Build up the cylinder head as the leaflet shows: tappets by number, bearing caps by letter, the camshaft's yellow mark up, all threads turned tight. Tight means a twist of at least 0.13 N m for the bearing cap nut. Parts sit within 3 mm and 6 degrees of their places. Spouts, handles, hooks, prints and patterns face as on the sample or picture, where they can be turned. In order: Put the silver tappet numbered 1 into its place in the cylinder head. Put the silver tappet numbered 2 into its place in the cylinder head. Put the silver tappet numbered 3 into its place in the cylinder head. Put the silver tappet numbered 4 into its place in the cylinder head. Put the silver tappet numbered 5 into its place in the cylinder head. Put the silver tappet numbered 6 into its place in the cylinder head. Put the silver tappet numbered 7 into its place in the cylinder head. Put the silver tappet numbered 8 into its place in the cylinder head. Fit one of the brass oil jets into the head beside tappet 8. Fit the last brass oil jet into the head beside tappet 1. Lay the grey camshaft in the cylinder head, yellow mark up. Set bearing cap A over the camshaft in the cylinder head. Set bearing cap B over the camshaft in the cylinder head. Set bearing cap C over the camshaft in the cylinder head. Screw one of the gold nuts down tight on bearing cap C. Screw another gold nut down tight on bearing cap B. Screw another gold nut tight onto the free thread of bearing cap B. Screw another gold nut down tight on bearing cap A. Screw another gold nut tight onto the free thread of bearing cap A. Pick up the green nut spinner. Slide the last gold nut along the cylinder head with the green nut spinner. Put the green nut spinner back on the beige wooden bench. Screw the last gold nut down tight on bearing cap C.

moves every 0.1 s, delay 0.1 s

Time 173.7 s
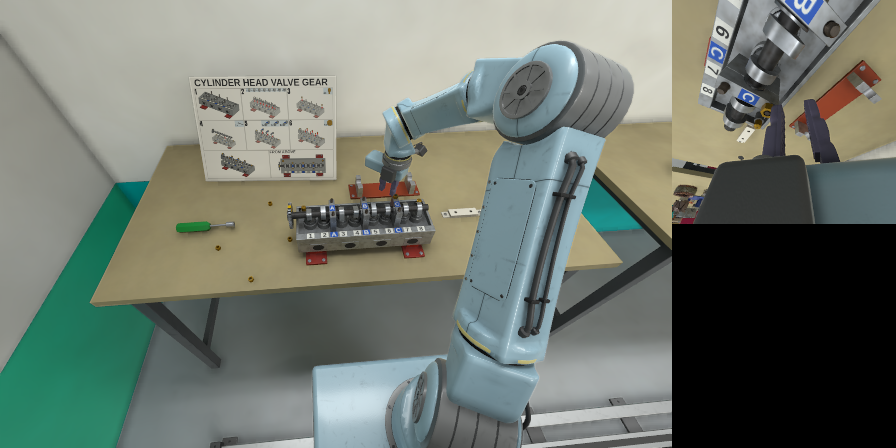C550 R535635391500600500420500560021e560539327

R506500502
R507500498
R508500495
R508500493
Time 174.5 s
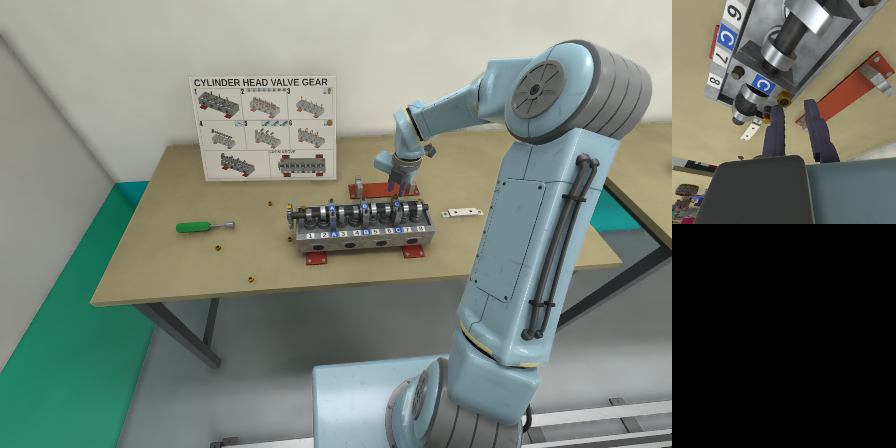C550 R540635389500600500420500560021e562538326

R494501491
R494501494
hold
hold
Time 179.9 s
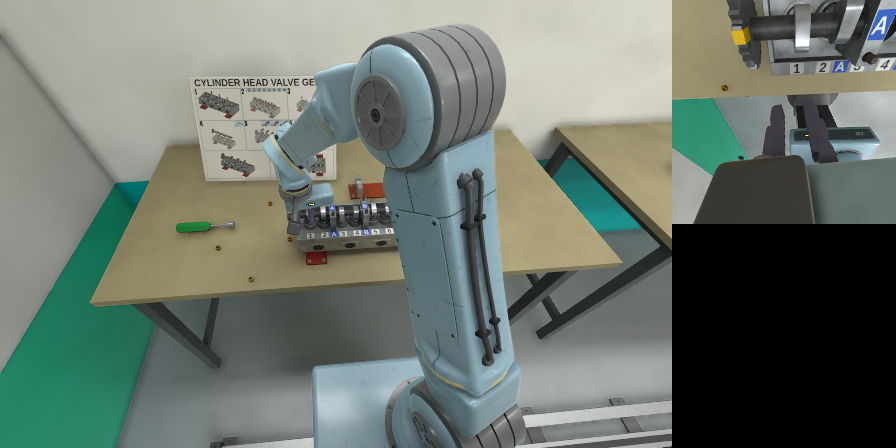C550 R475631358500600500597500524020e516529309

R453503480500518500500
R454505481500518501500
R455510481500518501500
R461523483500515500500
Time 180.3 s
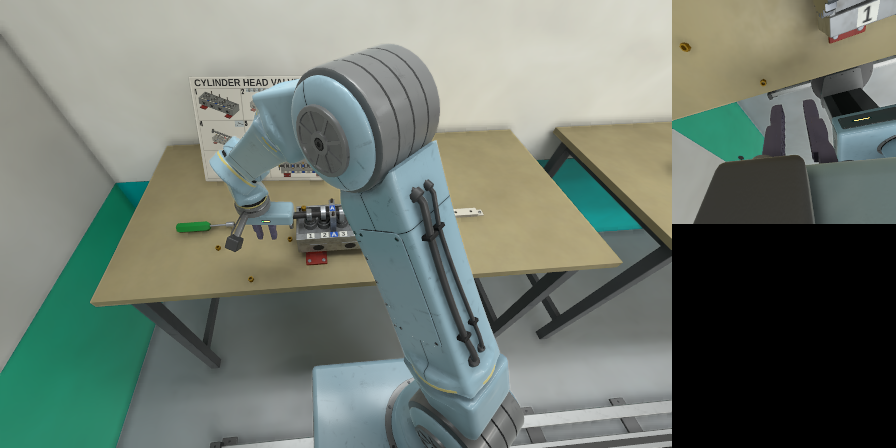C550 R454632349500600500600500496020e504533306

R471536488500511500500
R483546494500507500500
R494549498
R499541500
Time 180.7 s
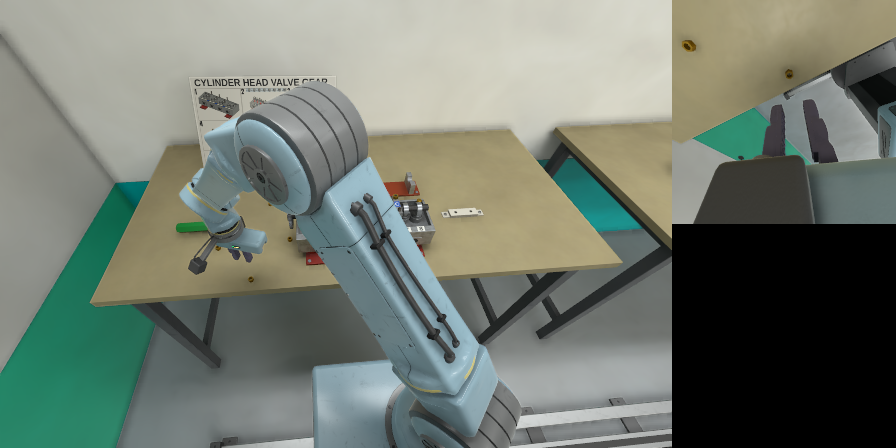C550 R441647344500600500598500479020e490541307

R501529500
R500515499
R500505500
hold
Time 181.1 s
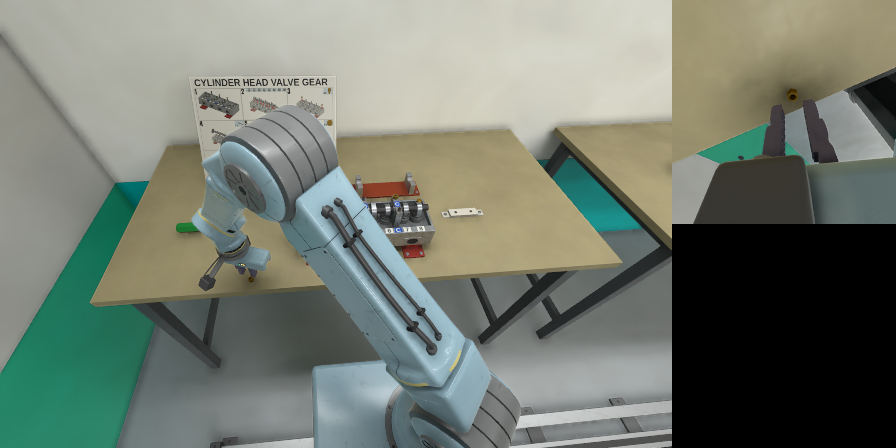C550 R441660343500600500598500478020e485548311

hold
hold
R500507498500498500500
R500514497500496500500
R500515498500497500500
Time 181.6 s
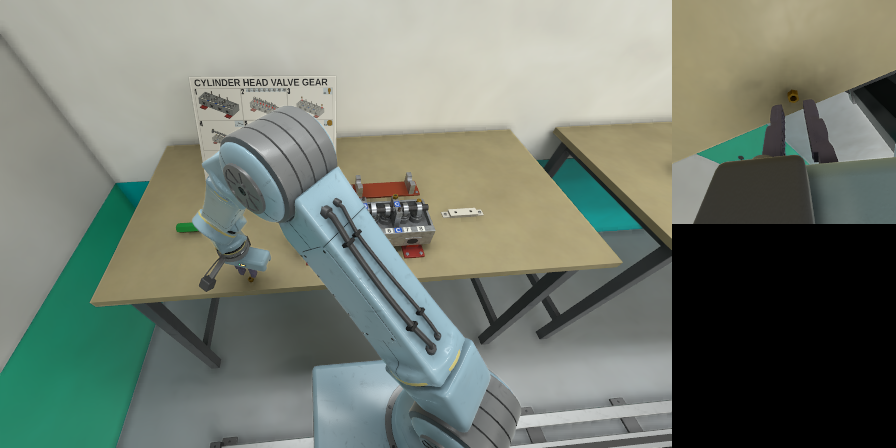C550 R441662343500600500598500479020e484549311

R501512500
R502508500500499500500
R502504500500499500487
hold
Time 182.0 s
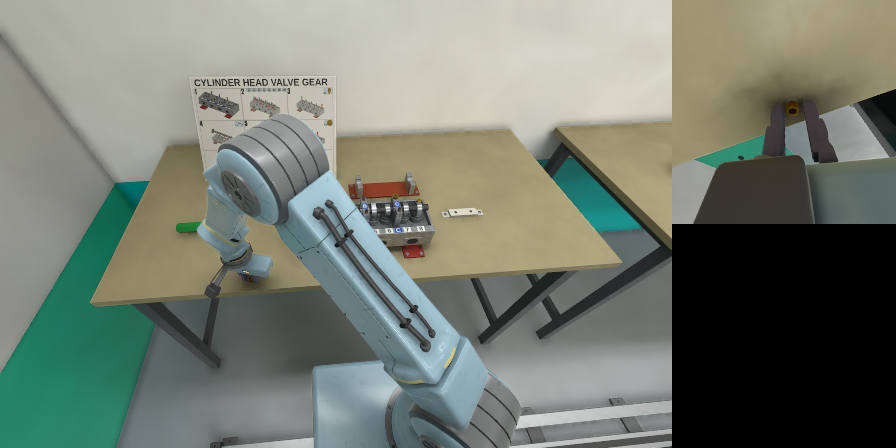C550 R441667343500600500598500483020e482552313

R501500500
hold
R501500500
hold
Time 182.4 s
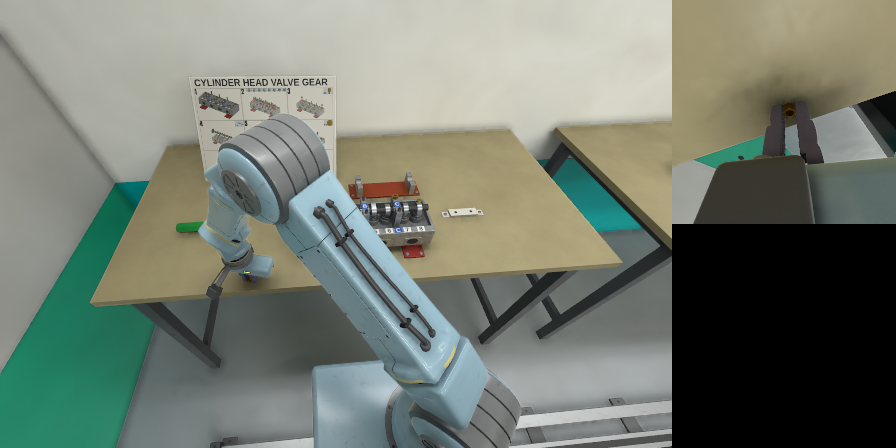C550 R442667343500600500599500483012e482552313

hold
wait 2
R501490500
R505480502
R518475507
